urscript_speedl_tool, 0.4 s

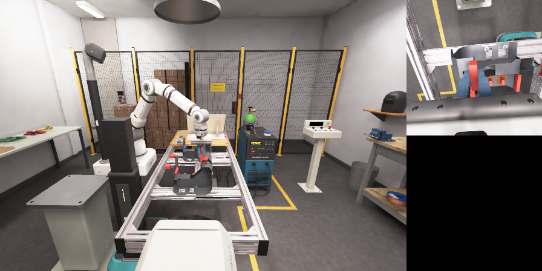R -10 390 878, 1 100 -1, -100 1 2, 13. Base. Camera 638, 0 30 96, 100 0 0

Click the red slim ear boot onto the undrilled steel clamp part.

speedl(in_tool([-0.002, 0.002, 0.009, 0.00, 0.00, -0.01]), a=5)
rq_move(254)
set_base([0.000, 0.000, 0.000])
